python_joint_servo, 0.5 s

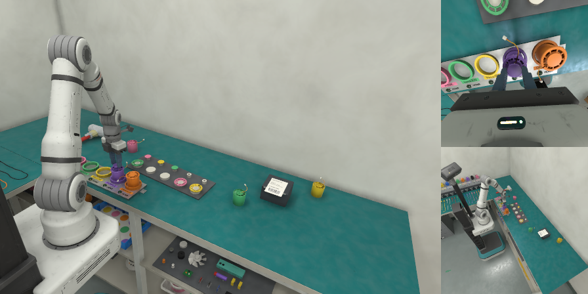R joints -25 23 126 0 31 33, 433 173 103, 0 0 -100, -14 -99 0, 32. Torso joints 499. Base. Camera -338 -671 807, 80 35 -48, 43 -90 7
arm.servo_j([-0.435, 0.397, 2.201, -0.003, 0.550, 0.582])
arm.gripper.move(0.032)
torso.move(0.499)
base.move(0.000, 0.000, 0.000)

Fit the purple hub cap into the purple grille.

arm.servo_j([-0.430, 0.432, 2.212, 0.008, 0.497, 0.559])
arm.gripper.move(0.000)
